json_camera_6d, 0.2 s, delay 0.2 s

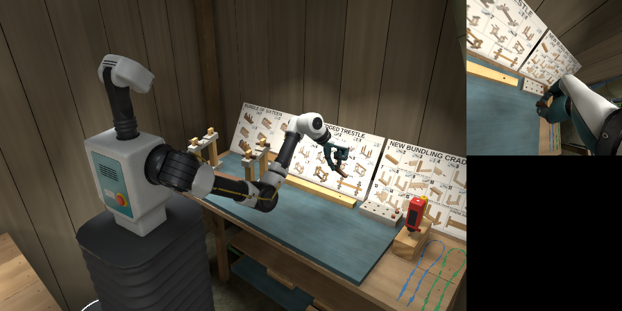R 392 41 1314, 17 94 29, 90 -26 33, 1, tips 15 34 124, 16 56 126, 7 45 63, -10 43 56, -22 42 51. Base. Camera 960, -7 -88 -47
{"arm": {"position": [0.392, 0.041, 1.314], "rotation": [-0.392, -0.207, 0.897, 0.905, -0.263, 0.335], "gripper": 0.001, "thumb": [0.015, 0.034, 0.124], "index": [0.016, 0.056, 0.126], "middle": [0.007, 0.045, 0.063], "ring": [-0.010, 0.043, 0.056], "little": [-0.022, 0.042, 0.051]}, "base": [0.000, 0.000, 0.000]}

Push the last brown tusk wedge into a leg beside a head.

{"arm": {"position": [0.399, 0.036, 1.327], "rotation": [-0.349, -0.212, 0.913, 0.922, -0.252, 0.295], "gripper": 0.000, "thumb": [0.016, 0.043, 0.121], "index": [0.017, 0.047, 0.122], "middle": [0.007, 0.046, 0.062], "ring": [-0.010, 0.043, 0.056], "little": [-0.022, 0.042, 0.050]}, "base": [0.000, 0.000, 0.000]}
